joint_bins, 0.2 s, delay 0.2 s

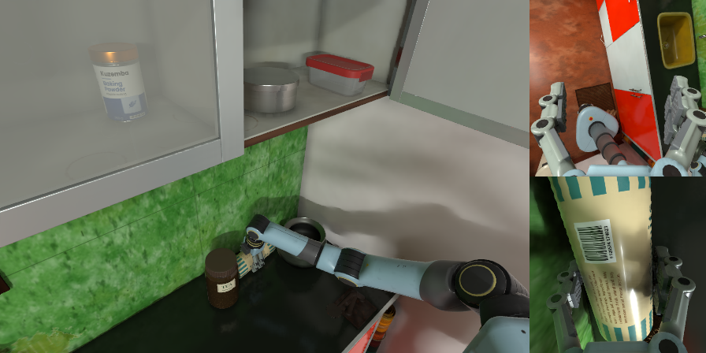R joints 40 35 52 18 -84 -66, 552 -615 31, 15 -22 -97, -69 68 -26, 76. L joints 40 128 97 128 -87 -138, 310 504 638, 59 -1 -80, 48 -80 36, 104. Torso joints 482. Camera 462 150 952, 5 -82 -57, -100 -8 3

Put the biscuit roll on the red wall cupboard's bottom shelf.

121 133 152 127 119 135 155 128 128 128 128 128 128 255 128
